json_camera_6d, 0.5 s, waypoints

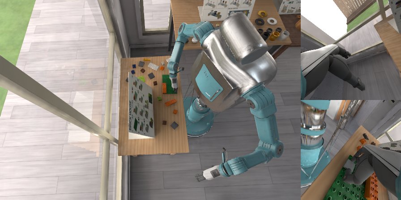R 218 -101 1461, 11 37 92, 3 93 -38, 16, tips 17 25 107, 17 67 108, 7 44 63. L 318 417 957, 2 37 93, 89 -43 15, 96, tips 15 12 123, 21 -106 124, 4 -106 125. Base. Camera 1332, -2 -37 -93
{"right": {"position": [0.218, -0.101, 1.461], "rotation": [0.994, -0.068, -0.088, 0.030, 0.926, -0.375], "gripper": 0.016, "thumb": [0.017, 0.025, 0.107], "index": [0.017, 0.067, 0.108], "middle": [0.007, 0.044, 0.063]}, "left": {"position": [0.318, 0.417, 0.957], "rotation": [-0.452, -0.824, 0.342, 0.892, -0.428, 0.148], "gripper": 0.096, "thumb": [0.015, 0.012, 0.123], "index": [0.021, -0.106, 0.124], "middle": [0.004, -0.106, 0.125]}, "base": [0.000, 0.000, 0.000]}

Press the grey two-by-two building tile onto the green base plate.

{"right": {"position": [0.218, -0.099, 1.463], "rotation": [0.994, -0.061, -0.091, 0.023, 0.927, -0.376], "gripper": 0.016, "thumb": [0.017, 0.024, 0.107], "index": [0.017, 0.068, 0.108], "middle": [0.007, 0.044, 0.063]}, "left": {"position": [0.317, 0.417, 0.957], "rotation": [-0.452, -0.824, 0.342, 0.892, -0.428, 0.150], "gripper": 0.096, "thumb": [0.015, 0.012, 0.123], "index": [0.021, -0.106, 0.124], "middle": [0.004, -0.106, 0.125]}, "base": [0.000, 0.000, 0.000]}
